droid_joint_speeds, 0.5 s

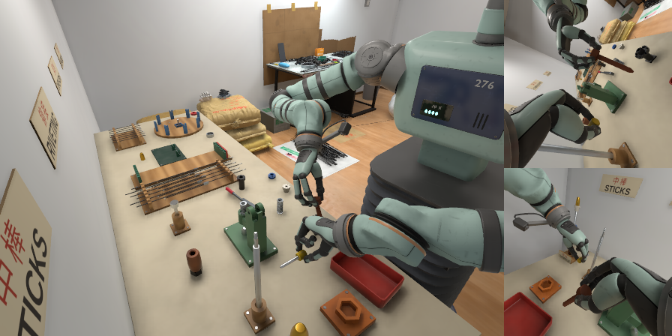R joints 37 57 -37 132 64 -73 95, 425 -100 192, -4 51 -86, 99 13 2, 15, tips 13 26 104, 18 53 106, 3 54 104. L joints 82 41 -83 86 120 -31 -48, 535 -26 162, 28 -22 -93, 9 97 -21, 4, tips 13 -28 104, 14 -52 105, 5 -38 52. Torso joints 254. Camera 806 206 578, -48 -70 -53, -81 58 -4

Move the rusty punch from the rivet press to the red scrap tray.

[-0.49, -0.65, -0.25, -0.05, -0.92, 0.21, 0.22, 0.99, 0.000, 0.000, 0.000, 0.000, 0.000, 0.000, 0.000, 0.000, 0.000, 0.00, 0.00, 0.00, 0.00, 0.00, 0.00, 0.00, 1.00, 0.000, 0.000, 0.000, 0.000, 0.000, 0.000, 0.000, 0.000, 0.000, 0.000]
